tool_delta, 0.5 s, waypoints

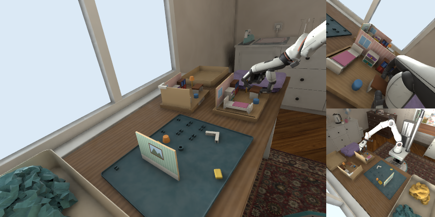R 447 425 863, -13 99 11, -78 -17 61, 25, tips 24 34 155, 24 97 156, 9 63 92, -15 60 82, -31 58 74. Base. Camera 486, -7 47 88, 99 14 0

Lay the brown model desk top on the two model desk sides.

R500499504517500500485t500503499i500497499m500500501r500500500l501500500
